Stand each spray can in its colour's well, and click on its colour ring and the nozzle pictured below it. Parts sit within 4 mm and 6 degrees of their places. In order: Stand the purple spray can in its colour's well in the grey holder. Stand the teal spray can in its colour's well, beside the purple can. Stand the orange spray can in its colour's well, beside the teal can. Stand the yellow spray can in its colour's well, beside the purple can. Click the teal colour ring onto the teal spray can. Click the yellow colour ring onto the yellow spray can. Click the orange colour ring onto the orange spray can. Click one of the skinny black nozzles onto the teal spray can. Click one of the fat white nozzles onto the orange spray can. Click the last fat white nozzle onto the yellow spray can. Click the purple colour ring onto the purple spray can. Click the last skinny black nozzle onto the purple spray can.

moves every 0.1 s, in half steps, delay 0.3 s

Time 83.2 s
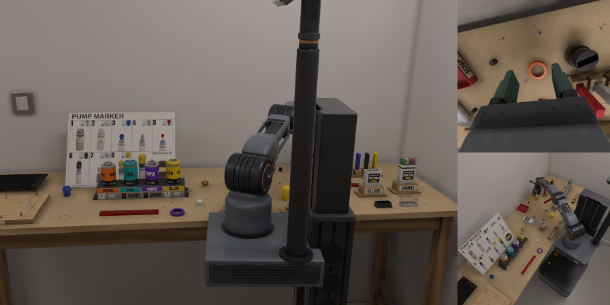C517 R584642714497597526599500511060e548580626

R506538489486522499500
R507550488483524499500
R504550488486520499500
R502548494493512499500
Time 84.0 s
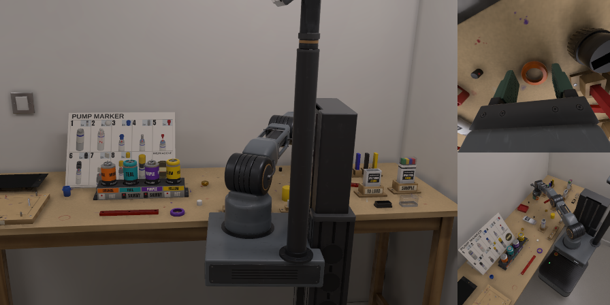C517 R585655711501599514600500494060e548590629

R500498500500500500479
hold
R500500500
hold
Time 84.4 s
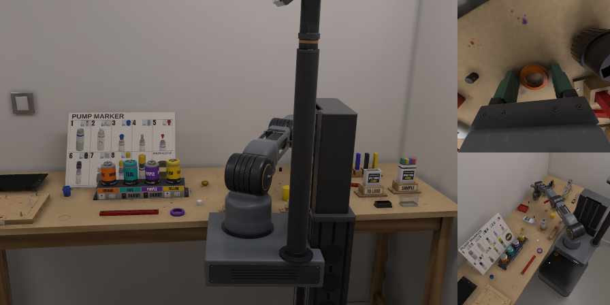C517 R586657711501599514600500494060e548593629

hold
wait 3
R497472500
R494440498
R478414493
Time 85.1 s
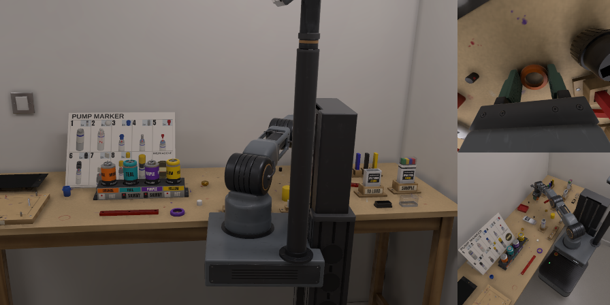C517 R586657711501599514600500494048e548593630

R458412485
R430426475
R409448467
R394464463
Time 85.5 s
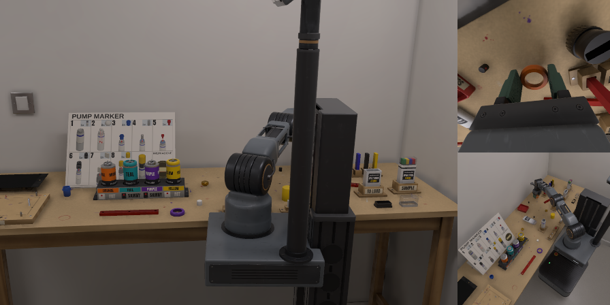C517 R584646711501599514600500494048e547585628

R393476461
R393480461
R392480463
R392478463
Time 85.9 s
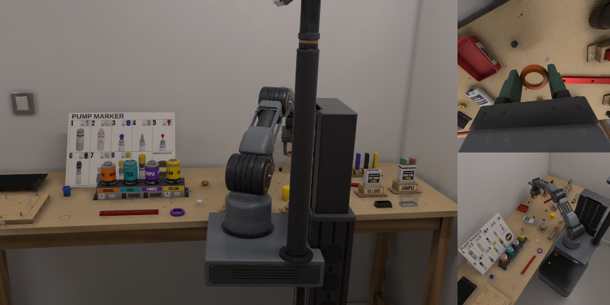C517 R563633704501599514600500494048e534558619

R393480464
R392478463
R393480461
R393480461
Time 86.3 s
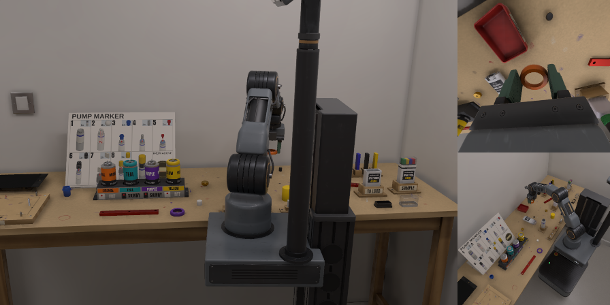C517 R541629696501599514600500494048e524547611

R392478463
R393478464
R392478463
R392480463
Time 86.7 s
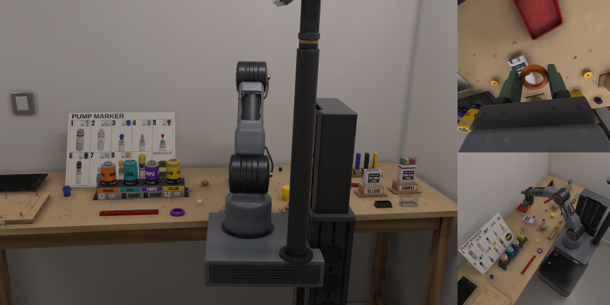C517 R518625688501599514600500494048e515540603

R393480464
R393478464
R392478463
R392478463
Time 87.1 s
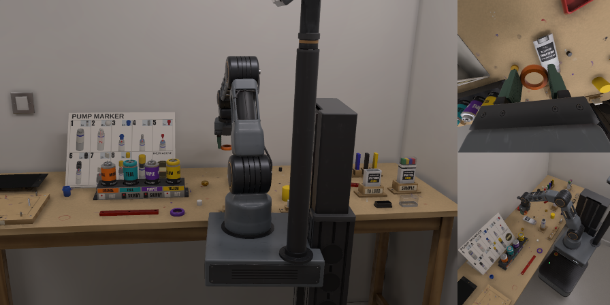C517 R495620680501599514600500494048e507537596

R392480463
R392480463
R392478463
R392478463
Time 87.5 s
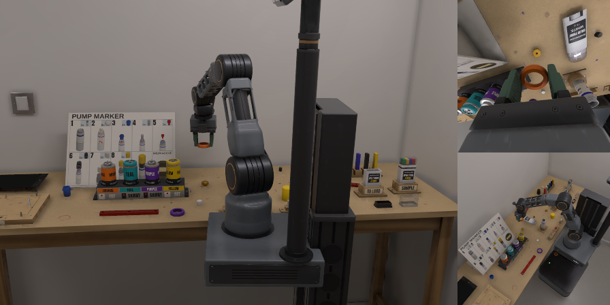C517 R475616673501599514600500494048e502536593

R393480464500500500500
R392480463
R393480464
R394480463
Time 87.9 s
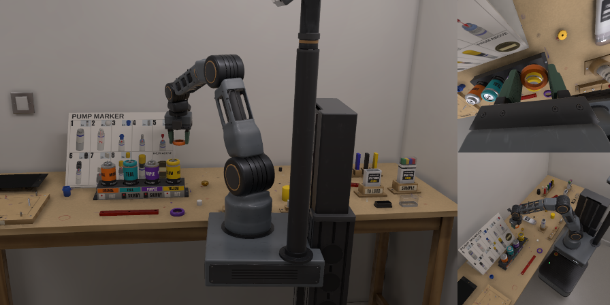C517 R453612666501599514600500494048e495537590

R394480463
R392478463
R392480463
R393484464
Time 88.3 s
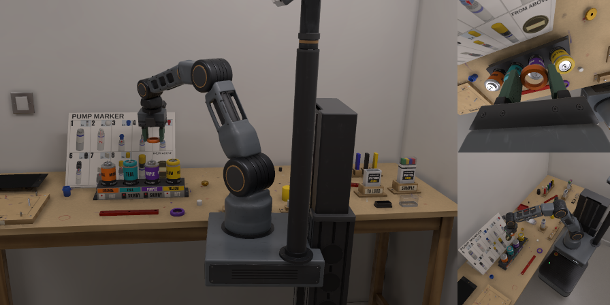C517 R430608658501599514600500493048e486540590

R396492464
R412520469
R433550478
R463562489
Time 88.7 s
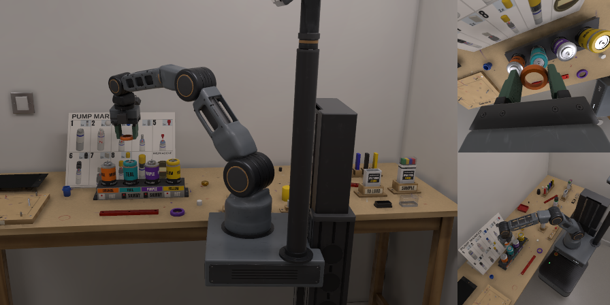C517 R407603650501599514600500493048e473547591

R485554496
R498532499
hold
hold
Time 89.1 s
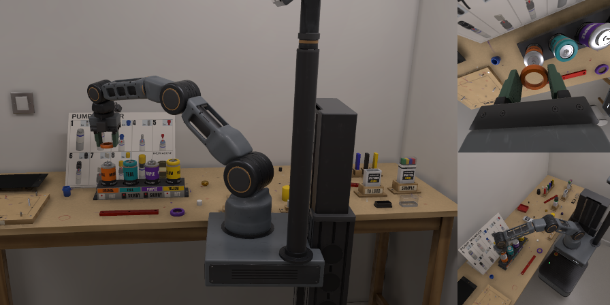C517 R392613645501599514600500493048e463557592

hold
hold
R502516501
R502532504
R500538503
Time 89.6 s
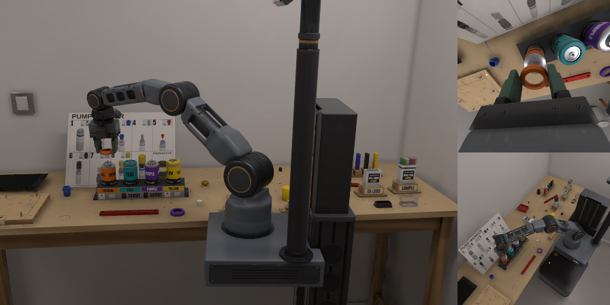C517 R392615645501599514600500494048e463557592

R499534502
R500526500
R500520500
R501516498
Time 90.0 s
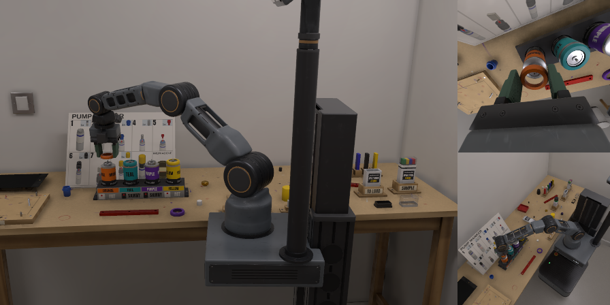C517 R393620645501599514600500494048e462558593

R501518498
R500522500
R500528500
R500536500
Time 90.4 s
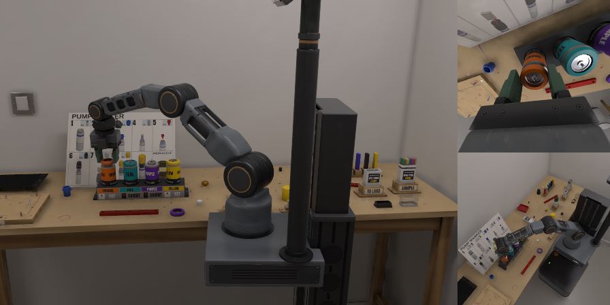C517 R393625645501599514600500494048e462559593

R500542500
R502540501
R502536501
R502524501498500499490
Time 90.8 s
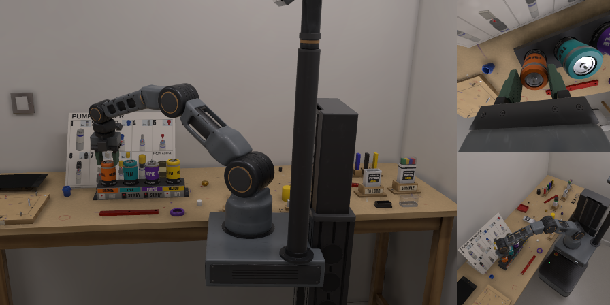C517 R393627645500599515600501494048e462559593

R502510501
R502498501
R502490501
R500488500
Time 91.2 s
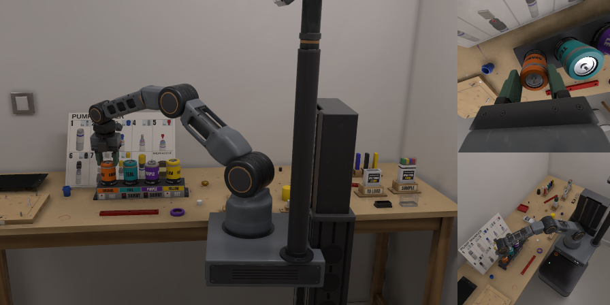C517 R393627645500599515600501494047e462559593

hold
hold
hold
R500502500500500500510
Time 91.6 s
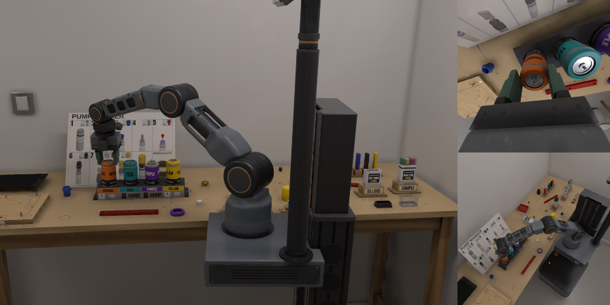C517 R393626645500599514600500494047e462559593

R500506500
hold
hold
hold
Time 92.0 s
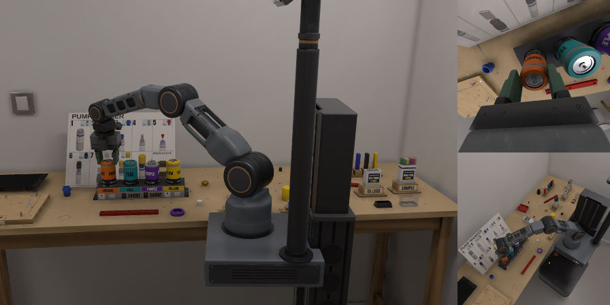C517 R393626645500599514600500494047e462559593

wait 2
R502472501
R506442502
R526420505
R550422511498500499467
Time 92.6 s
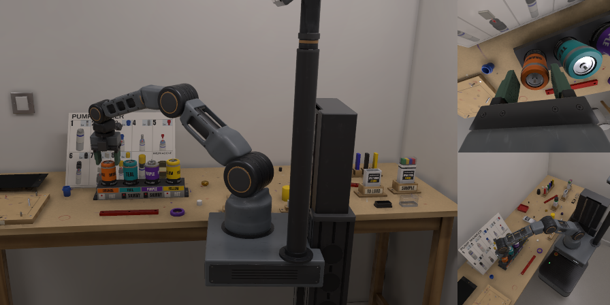C517 R393627645500599514600500494057e462559593

R580446518498498499500
R601476524496496499500
R608496524496494499500
R610504526496496499500
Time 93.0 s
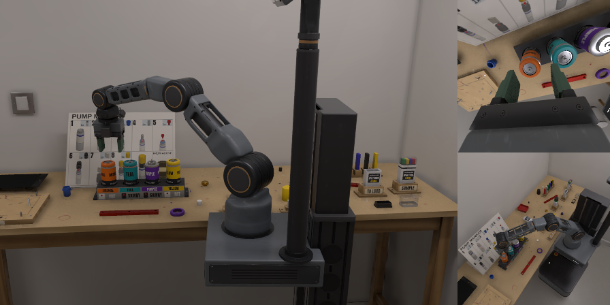C517 R398612646500599514600500494057e467553592

R613508525496496499500
R611508524496496499500
R610508526
R610508526498496499500
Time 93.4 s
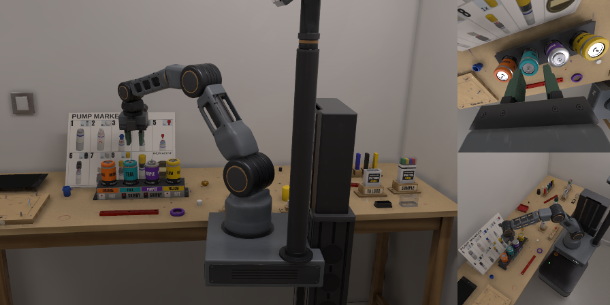C517 R420610652500599511600500498029e481542590

R610508526497496500500
R613508525496496499500
R610508526497496498500
R610508526497496498500
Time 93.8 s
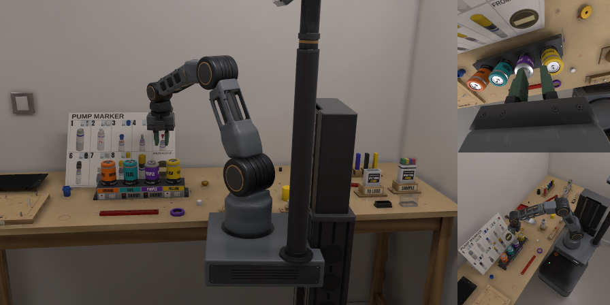C517 R443612657500600509600500500024e493536588

R610508526496496499500
R613508525496496499500
R610506526498496499500
R611508527498496499500
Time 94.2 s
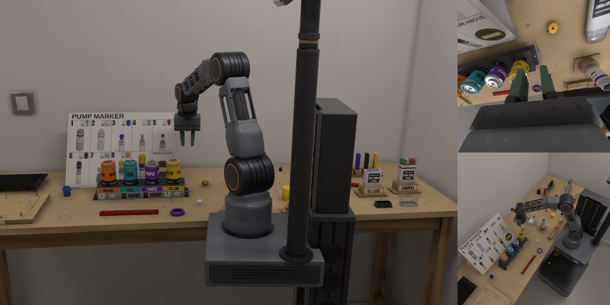C517 R467613662500600506600500504024e501534587

R611508527497496500500
R610510526496496499500
R610514526496494499500
R607526523496494499500
